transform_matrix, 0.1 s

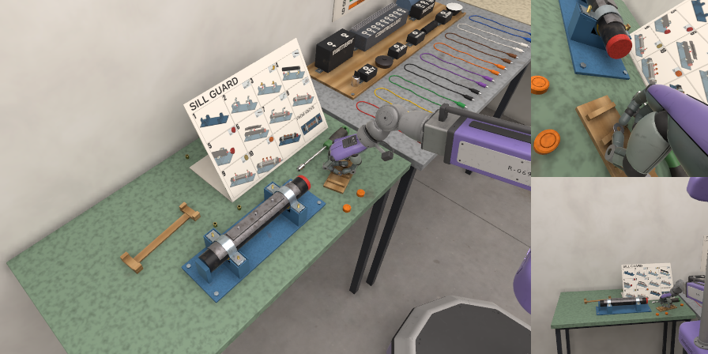R 638 74 11, 1 0 -100, 77 64 1, 0, tips 18 35 104, 19 60 103, 6 34 82, -8 30 74, -17 31 65. Base. Camera 250 814 929, 45 -48 -75, -75 -66 -2
matrix: -0.643 0.766 0.008 0.638 0.766 0.643 0.001 0.074 -0.005 0.007 -1.000 0.011; gripper: 0.000; thumb: 0.018 0.035 0.104; index: 0.019 0.060 0.103; middle: 0.006 0.034 0.082; ring: -0.008 0.030 0.074; little: -0.017 0.031 0.065
base: 0.000 0.000 0.000

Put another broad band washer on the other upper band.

matrix: -0.643 0.766 0.008 0.638 0.766 0.643 0.000 0.074 -0.005 0.006 -1.000 0.011; thumb: 0.018 0.038 0.102; index: 0.020 0.056 0.102; middle: 0.006 0.033 0.078; ring: -0.008 0.029 0.070; little: -0.016 0.030 0.061
